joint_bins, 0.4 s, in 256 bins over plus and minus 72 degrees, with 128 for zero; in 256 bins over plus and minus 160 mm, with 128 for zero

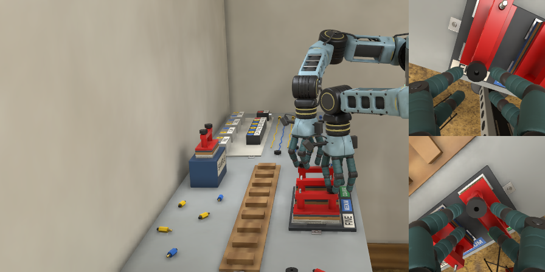R joints 100 -7 -109 76 -75 73 26, 419 110 106, 0 0 -100, -60 -80 0, 34, tips 18 -25 131, 19 25 131, -19 24 131, -19 -24 131. L joints 46 88 -55 134 -97 85 -24, 337 314 106, -1 0 -100, 34 -94 0, 33, tips 19 24 131, 19 -25 131, -19 -24 131, -19 25 131. Torso joints 741. Base. Camera 393 1740 596, 19 -95 -24, -98 -18 -6

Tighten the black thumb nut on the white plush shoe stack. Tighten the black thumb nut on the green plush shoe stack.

125 135 132 135 122 131 40 77 128 128 128 128 128 128 128 128 128 128 128 128 143 122 115 125 127 130 215 75 128 128 128 128 128 128 128 128 128 128 128 128 127 128 128 128
